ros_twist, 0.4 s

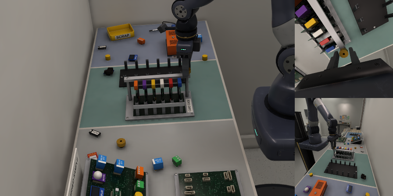R 380 -138 121, 0 0 -100, -15 -99 0, 34. Base. Camera 379 1044 865, 10 -80 -59, -100 -7 -7

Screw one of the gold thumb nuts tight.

twist: {linear: {x: 0.001, y: 0.001, z: 0.002}, angular: {x: 0.00, y: 0.00, z: 2.08}}
gripper: {position: 0.034}
cmd_vel: {linear: {x: 0.000, y: 0.000}, angular: {z: 0.000}}
